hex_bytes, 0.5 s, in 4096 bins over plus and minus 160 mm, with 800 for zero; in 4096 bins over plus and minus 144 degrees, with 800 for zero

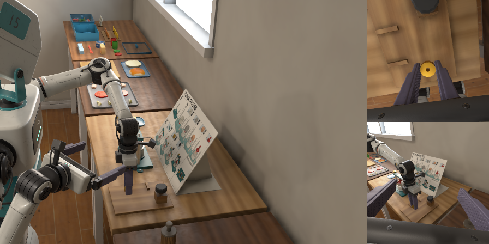R -183 671 1057, 43 23 87, 85 21 -48, 128. L -140 998 1375, 1 100 0, 23 0 -97, 29. Base. Camera 1926, 3 46 89, 100 -6 0

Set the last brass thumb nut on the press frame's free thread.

8008008008008008000009C03C95B58057FC57FFFF800800800
